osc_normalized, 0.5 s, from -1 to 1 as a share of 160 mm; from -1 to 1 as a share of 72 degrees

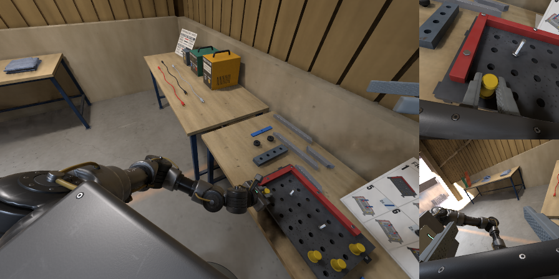R 465 -99 594, -7 99 -11, 97 5 -23, 110. L 518 -17 76, 72 -44 -54, -52 -85 0, 24. Base. Camera 121 40 727, 61 35 -72, 50 -87 0

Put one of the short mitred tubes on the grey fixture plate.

[0.018, -0.006, -0.031, -0.006, -0.003, -0.003, -1.00, 0.000, 0.000, 0.046, 0.000, 0.000, 0.000, 0.38, 0.000, 0.000, 0.000]
